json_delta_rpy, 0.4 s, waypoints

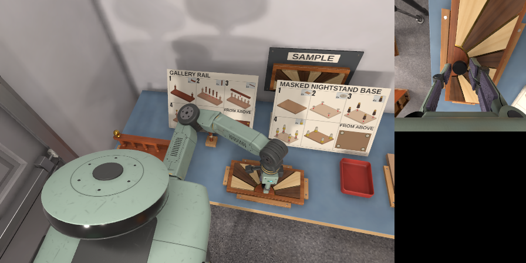R 403 -357 69, 0 0 -100, 100 8 0, 39. Base. Camera -42 -269 1047, 56 19 -81, 17 -98 -12

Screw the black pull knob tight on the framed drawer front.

{"arm": {"position": {"x": -0.2, "y": -0.3, "z": 0.0}, "rotation": {"roll": -0.2, "pitch": 0.3, "yaw": 49.8}}, "base": {"forward": -0.2, "left": 0.0, "turn_left": 0.0}}
